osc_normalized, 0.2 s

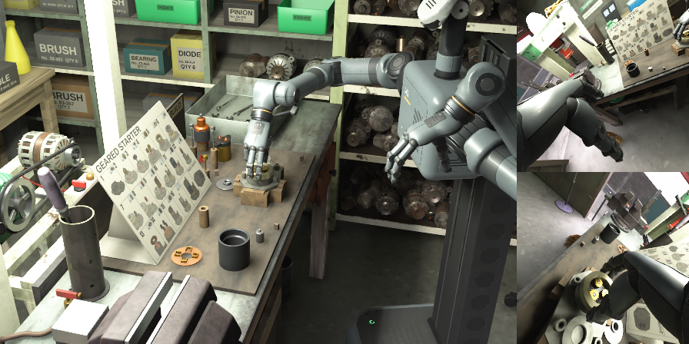R 537 -95 905, 4 1 -100, 38 93 2, 76, tips 16 0 124, 28 93 125, 6 93 125, -14 43 56. L 248 422 1176, 0 1 -100, -100 0 0, 96, tips 17 13 122, 29 -106 123, 6 -107 125, -18 -107 121. Base. Camera 677 1584 1848, -7 -87 -49, -100 8 -1

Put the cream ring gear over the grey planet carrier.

[0.000, 0.000, 0.000, 0.000, 0.000, 0.000, -0.67, 0.000, -0.011, -0.001, 0.001, 0.006, 0.000, 0.000, 0.011, 0.000, 0.000, -0.003, 0.010, 0.000, 0.000, 0.000, 0.000, 0.000, 0.000, -1.00, 0.000, 0.000, 0.000, 0.000, 0.000, 0.000, 0.000, 0.000, 0.000, 0.000, 0.000, 0.000, 0.000, 0.000, 0.000]
